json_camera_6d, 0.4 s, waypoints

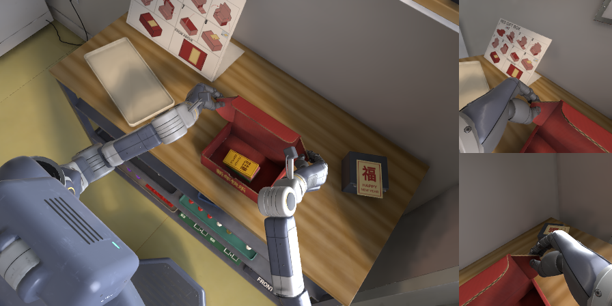R 205 11 1008, -7 -41 91, 100 1 8, 0, tips 14 42 123, 25 51 125, 7 55 126, -10 43 56, -22 42 51. L -23 -147 1067, 69 11 72, 28 87 -40, 0, tips 13 -43 123, 21 -53 125, 7 -56 126, -10 -43 56, -22 -42 51. Base. Camera 1889, 8 -44 -89
{"right": {"position": [0.205, 0.011, 1.008], "rotation": [0.039, -0.914, -0.404, 0.997, 0.009, 0.076], "gripper": 0.000, "thumb": [0.014, 0.042, 0.123], "index": [0.025, 0.051, 0.125], "middle": [0.007, 0.055, 0.126], "ring": [-0.010, 0.043, 0.056], "little": [-0.022, 0.042, 0.051]}, "left": {"position": [-0.023, -0.147, 1.067], "rotation": [0.669, -0.482, -0.566, 0.284, 0.869, -0.405], "gripper": 0.000, "thumb": [0.013, -0.043, 0.123], "index": [0.021, -0.053, 0.125], "middle": [0.007, -0.056, 0.126], "ring": [-0.010, -0.043, 0.056], "little": [-0.022, -0.042, 0.051]}, "base": [0.000, 0.000, 0.000]}

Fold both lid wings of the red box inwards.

{"right": {"position": [0.167, 0.014, 1.009], "rotation": [0.114, -0.910, -0.399, 0.993, 0.113, 0.027], "gripper": 0.000, "thumb": [0.022, 0.063, 0.114], "index": [0.020, 0.040, 0.119], "middle": [0.005, 0.038, 0.117], "ring": [-0.010, 0.043, 0.056], "little": [-0.021, 0.041, 0.051]}, "left": {"position": [-0.014, -0.110, 1.057], "rotation": [0.645, -0.545, -0.536, 0.391, 0.838, -0.382], "gripper": 0.000, "thumb": [0.020, -0.062, 0.115], "index": [0.021, -0.043, 0.120], "middle": [0.005, -0.041, 0.118], "ring": [-0.010, -0.044, 0.056], "little": [-0.021, -0.041, 0.052]}, "base": [0.000, 0.000, 0.000]}
